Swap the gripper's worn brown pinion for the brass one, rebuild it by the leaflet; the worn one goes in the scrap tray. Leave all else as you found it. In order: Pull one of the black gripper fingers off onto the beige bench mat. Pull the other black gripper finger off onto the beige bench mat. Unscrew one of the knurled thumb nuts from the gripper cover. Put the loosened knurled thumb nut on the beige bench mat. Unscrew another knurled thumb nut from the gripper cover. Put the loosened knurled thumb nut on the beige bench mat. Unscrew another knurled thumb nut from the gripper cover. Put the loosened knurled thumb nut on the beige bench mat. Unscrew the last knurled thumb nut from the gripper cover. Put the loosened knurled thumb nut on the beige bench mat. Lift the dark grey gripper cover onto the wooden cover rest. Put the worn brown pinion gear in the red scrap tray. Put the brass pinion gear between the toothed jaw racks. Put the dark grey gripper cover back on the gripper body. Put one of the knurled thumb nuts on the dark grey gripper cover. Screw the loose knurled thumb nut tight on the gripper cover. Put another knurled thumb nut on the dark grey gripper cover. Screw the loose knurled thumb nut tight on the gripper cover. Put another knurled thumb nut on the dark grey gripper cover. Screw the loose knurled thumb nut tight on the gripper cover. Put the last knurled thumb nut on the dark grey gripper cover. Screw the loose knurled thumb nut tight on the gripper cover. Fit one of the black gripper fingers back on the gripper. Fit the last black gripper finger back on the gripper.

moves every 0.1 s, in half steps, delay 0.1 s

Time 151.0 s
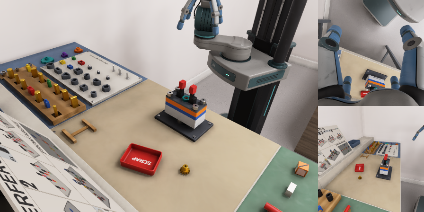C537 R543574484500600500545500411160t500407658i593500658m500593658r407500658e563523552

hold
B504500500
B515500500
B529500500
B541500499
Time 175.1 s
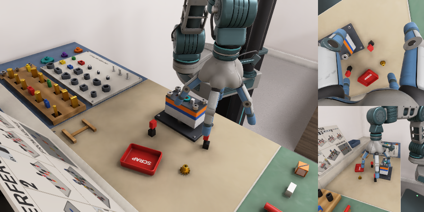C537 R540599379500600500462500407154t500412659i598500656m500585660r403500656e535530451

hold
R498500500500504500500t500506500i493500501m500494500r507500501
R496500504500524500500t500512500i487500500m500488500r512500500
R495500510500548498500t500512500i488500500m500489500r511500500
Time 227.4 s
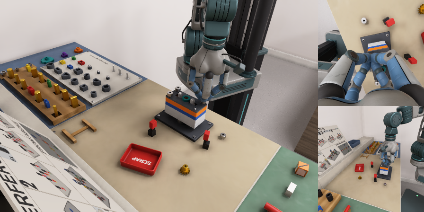C537 R538603403500600500400500505000t500492656i509500656m500509656r491500656e542523473

R500506498500376500500
R500506498500374498500m500458464r542500464
R500506498500374498500
R500508498500376500500
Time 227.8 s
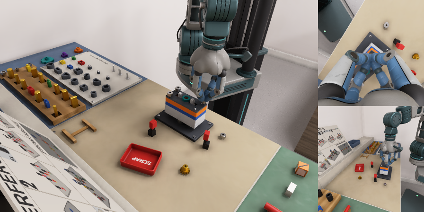C537 R538603403500600500434500425000t500492657i509500656m500509656r491500656e537523473

R502508498500376500500t500531478
R502508498500374500500
R502508498500374500500
R502508500500374500500
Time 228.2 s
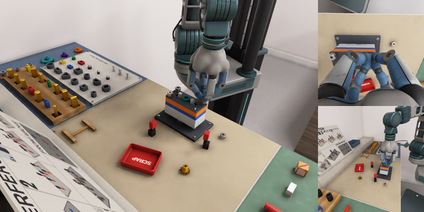C537 R538603403500600500517500402000t500492657i509500657m500509657r491500657e534524473

R502508500500376500500
R502508500500376500500
R502508500500374500500
R502508500502374500500
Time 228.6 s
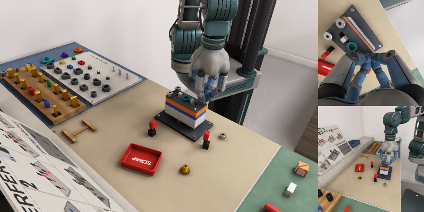C537 R538603403500600500588500452000t500492657i509500657m500509657r491500657e531524473

R502508500502374500500
R502508500500376500500
R500508500500376498500
R500508500500374498500
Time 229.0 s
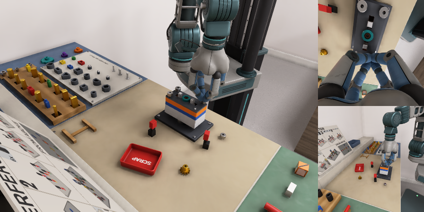C537 R538603403500600500592500539000t500492657i509500657m500509657r491500657e529524473

R500508500500382500500
R500508500500424500500
hold
R500508500
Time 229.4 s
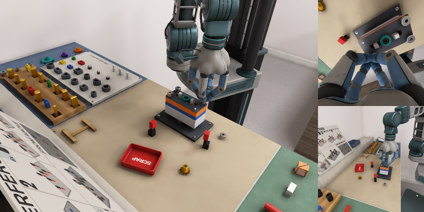C537 R538603403500600500540500591000t500492657i509500657m500509657r491500657e528525473

hold
R500506500500506500500
R500492500500548500500
R500480500500594500500
